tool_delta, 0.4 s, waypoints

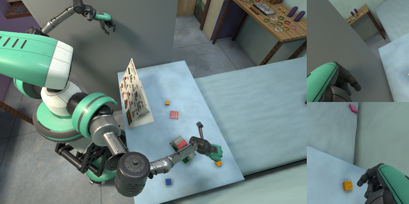R 288 825 180, 1 100 -1, 100 -1 -9, 39, tips 15 9 124, 15 84 125, 6 44 74, -10 41 65, -22 39 59. L -295 545 895, 9 99 7, -87 11 -48, 14, tips 15 -27 124, 15 -67 125, 7 -43 74, -10 -40 66, -21 -39 60. Base. Camera 1697, -2 85 53, 100 3 0

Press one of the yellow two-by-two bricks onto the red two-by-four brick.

R487564553501500562499t500500500i500500500m500500500r500500501l500500500 L500500500500500500499t500500500i500500500m500500500r500500499l500500500 B500500500
